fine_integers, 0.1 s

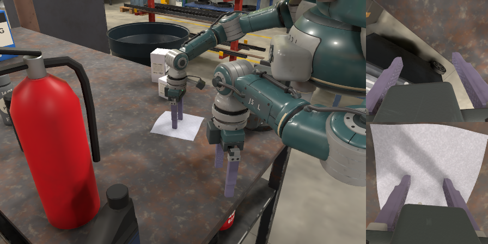R 370 -293 895, -1 0 -100, -42 -91 0, 52. L 317 134 1011, 0 0 -100, 0 -100 0, 80. Camera 467 591 1440, -11 -84 -53, -99 13 1
37013,-29272,89515,30639,-6815,-82,5200,31677,13436,101106,-31415,-1,3,8000

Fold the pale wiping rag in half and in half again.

36979,-29248,88821,30635,-6820,-62,5200,31679,13437,101089,-31417,-2,4,8000
